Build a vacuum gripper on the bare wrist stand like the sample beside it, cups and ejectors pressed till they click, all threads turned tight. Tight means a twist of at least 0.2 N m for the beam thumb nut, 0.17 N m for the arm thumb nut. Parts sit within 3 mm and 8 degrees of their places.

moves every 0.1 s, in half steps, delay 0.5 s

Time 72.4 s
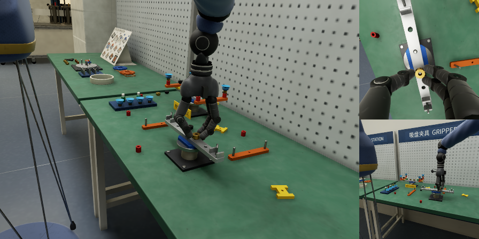C522 R516584435500600500594500534019t500478677i515520678m485519677e497461336

R499496501499404499500
R499496501499404499500e500498500
R499498501499404501500
R500498503499404501500e503494503
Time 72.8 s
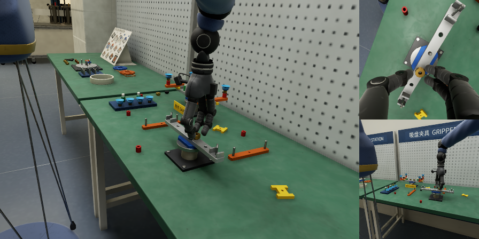C522 R516583435500600500548500588026t500475676i515523678m485524678e497459336

R499498501500404500500
R497496503500404500500
R497496503500404500500e500496500
R497496503499404499500
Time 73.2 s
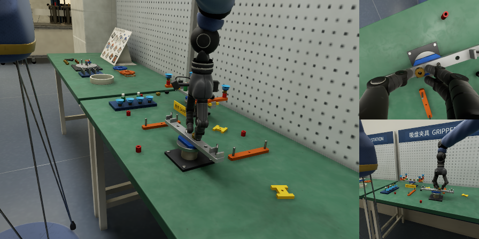C522 R517583435500600500477500597027t500474676i515523678m485524678e497459337

R497496503499404499500
R497498503500404500500e500494500
R499498501500404500500
R497496503500404500500
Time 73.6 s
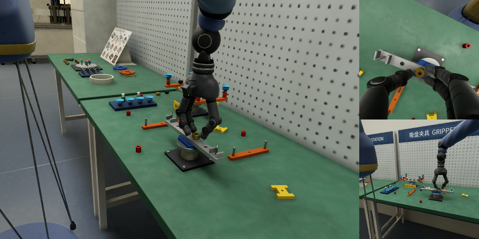C522 R517583435499600500418500557027t500474676i515523678m485524678e498458337

R496498501500406500500e499496499
R496496501500404500500
R496496501500404500500
R496496501500404500500e499498499
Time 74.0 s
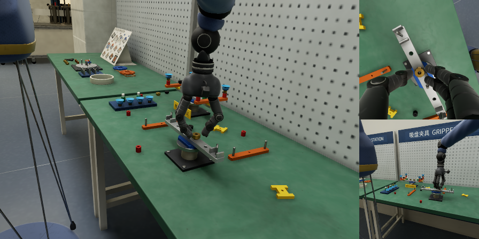C522 R517583435500600500401500488027t500474676i515523678m485524678e498456338

R496496501499404499500
R496496501499404499500
R494498500500404500500e499492499
R496500498500406500500
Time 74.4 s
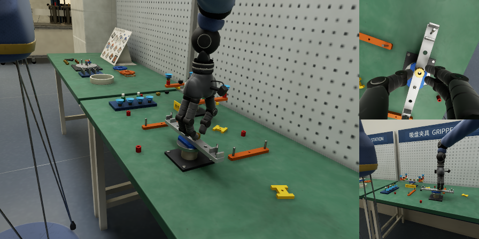C522 R517583436500600500434500425027t500474676i515523678m485524678e499455338

R497500500500406500500
R497504500499406501500
R497504500500410500500e501498504
R496504501500424500500
